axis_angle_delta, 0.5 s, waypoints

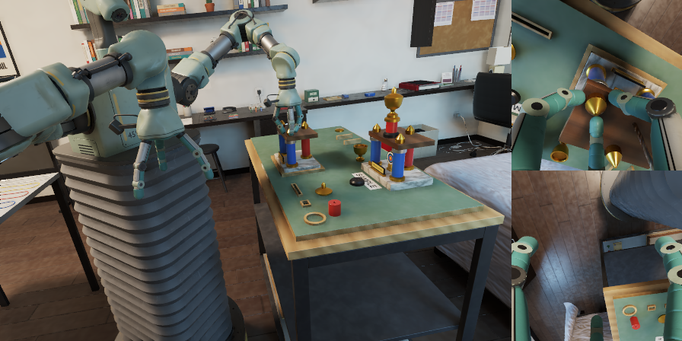R 355 -147 233, 0 0 -100, 0 100 0, 142, tips 0 -82 147, 71 41 147, -71 41 147. L 349 424 181, 0 0 -100, -99 -11 0, 34, tips 0 25 147, 21 -12 146, -22 -13 147. Base. Camera 845 -537 463, -53 76 -37, 84 53 -10

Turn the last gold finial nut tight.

right position: 0.0 -0.1 0.0; rotation: 0.62 -0.68 0.38 0.1
left position: 0.1 -0.2 0.4; rotation: 0.00 -0.01 1.00 57.2; gripper: 3.4; thumb: 0.0 0.0 0.0; index: 0.0 0.0 0.0; middle: 0.0 0.0 0.0
base: 0.0 0.0 0.0
